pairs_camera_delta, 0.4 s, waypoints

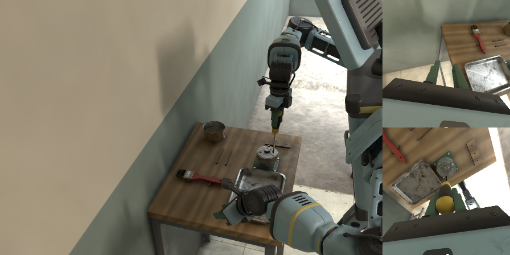R 318 -24 1422, 6 82 57, 62 -48 61, 29. L 92 252 1153, -46 32 83, 69 -46 56, 31. Base. Camera 1053, -7 -82 -57

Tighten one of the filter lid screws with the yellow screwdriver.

R: position x=+2 y=-2 z=+3 rotation rx=-3.5 ry=-44.5 rz=-31.0 grip=-28 | L: position x=+0 y=+0 z=+0 | base forward=+0 left=+0 turn_left=+0.0
